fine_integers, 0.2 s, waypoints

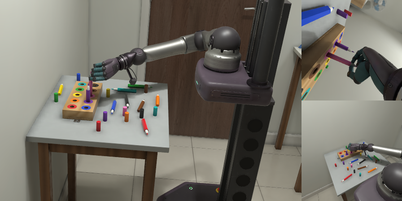R 597 -30 129, 97 1 -25, -1 100 3, 1, tips 18 34 106, 19 57 108, 7 44 67, -10 42 59, -21 41 54. Base. Camera 344 1515 790, -1 -90 -44, -100 -3 8
59665,-2974,12943,173,18248,330,69,1770,3439,10588,1851,5654,10781,659,4363,6668,-1001,4174,5924,-2125,4062,5382,0,0,0

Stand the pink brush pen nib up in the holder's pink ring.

59665,-2958,12637,178,18256,327,46,1769,3547,10491,1890,5386,10652,658,4370,6689,-1014,4168,5856,-2083,4075,5345,-12,5,0
